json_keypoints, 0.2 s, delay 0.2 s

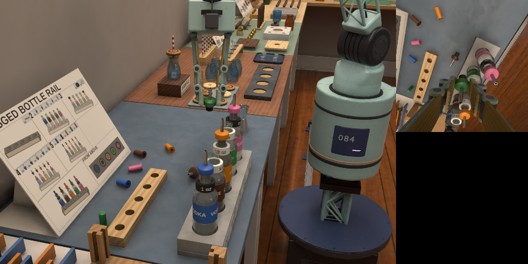R 660 -424 241, 30 7 -95, -27 96 -2, 32. Base. Camera 1703 -175 665, -87 -23 -44, -26 97 0
{"arm": {"points": [624.2, -431.9, 355.0, 667.2, -448.5, 241.3, 653.3, -398.8, 240.5]}, "base": [0.0, 0.0, 0.000]}

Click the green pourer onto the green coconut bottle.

{"arm": {"points": [632.5, -377.9, 360.5, 698.2, -387.0, 258.5, 691.0, -346.8, 258.5]}, "base": [-0.1, 0.0, 0.000]}
